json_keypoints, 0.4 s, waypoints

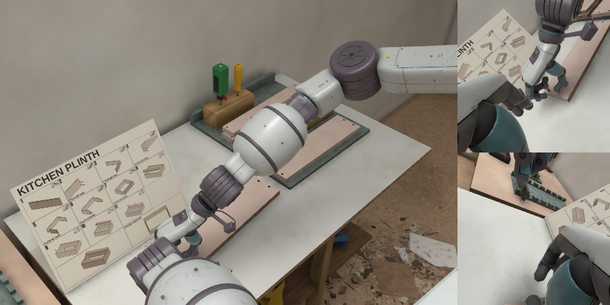R 739 267 37, 6 2 -100, 70 71 6, 12, tips 25 36 134, 26 82 135, 9 55 93. L 640 421 165, 0 0 -100, -75 66 1, 119, tips 22 14 152, 30 -130 154, 6 -130 154. Base. Camera 190 902 1078, 40 -66 -63, -85 -52 0
{"right": {"points": [732.1, 264.4, 156.4, 728.4, 255.4, 35.7, 750.5, 277.9, 37.5], "thumb": [24.7, 36.3, 134.5], "index": [25.7, 81.9, 135.3], "middle": [8.6, 54.6, 92.8]}, "left": {"points": [640.5, 420.9, 285.1, 587.7, 467.2, 165.5, 692.4, 375.7, 164.6], "thumb": [21.5, 13.7, 151.9], "index": [29.9, -129.7, 153.6], "middle": [5.8, -130.2, 154.5]}, "base": [0.0, 0.0, 0.000]}

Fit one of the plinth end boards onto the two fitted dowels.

{"right": {"points": [735.1, 202.9, 199.3, 719.3, 185.3, 77.6, 766.8, 225.1, 81.6], "thumb": [22.3, 13.9, 146.5], "index": [21.7, 100.1, 147.6], "middle": [8.6, 54.6, 92.9]}, "left": {"points": [641.0, 420.9, 287.7, 588.5, 467.1, 167.9, 693.2, 375.7, 167.4]}, "base": [0.1, 0.1, 0.000]}
